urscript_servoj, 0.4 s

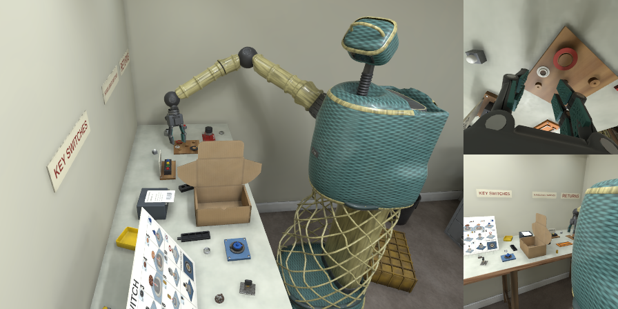R joints 122 49 30 81 -42 -64 76, 793 -477 57, -9 27 -96, -95 -32 0, 56. Torso joints 638. Base. Camera 806 1048 850, -18 -85 -50, -98 18 5
servoj([2.1242, 0.8596, 0.5174, 1.4067, -0.7382, -1.1221, 1.3233])
rq_move(128)
set_torso([0.638])
set_base([0.000, 0.000, 0.0000])

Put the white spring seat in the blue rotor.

servoj([2.1162, 0.8597, 0.5218, 1.4059, -0.7391, -1.1184, 1.3247])
rq_move(167)
set_torso([0.639])
set_base([0.000, 0.000, 0.0005])
